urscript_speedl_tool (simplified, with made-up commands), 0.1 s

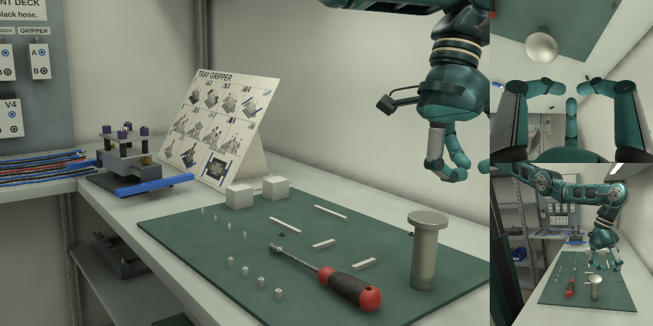R 314 185 638, 32 94 6, 83 -31 47, 20, tips 0 -18 136, 16 9 136, -16 9 137. Base. Camera 361, 0 26 97, 100 0 0

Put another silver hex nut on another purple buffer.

speedl(in_tool([0.036, 0.015, 0.004, -0.07, -0.02, 0.71]), a=5)
rq_move(220)
set_thumb([0.000, 0.000, 0.000])
set_index([0.000, 0.000, 0.000])
set_middle([0.000, 0.000, 0.000])
set_base([0.000, 0.000, 0.00])
